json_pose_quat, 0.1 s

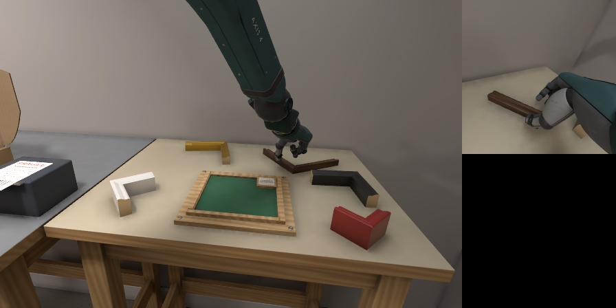R 781 -254 34, 38 24 -89, 63 -77 7, 24, tips 15 20 125, 15 74 126, 6 44 74. Camera 98 -302 296, 89 28 -36, 31 -95 2
{"arm": {"position": [0.781, -0.254, 0.034], "rotation": [0.046, -0.913, -0.336, -0.226], "gripper": 0.024, "thumb": [0.015, 0.020, 0.125], "index": [0.015, 0.074, 0.126], "middle": [0.006, 0.044, 0.074]}}

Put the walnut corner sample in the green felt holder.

{"arm": {"position": [0.781, -0.262, 0.045], "rotation": [-0.007, -0.888, -0.432, -0.160]}}
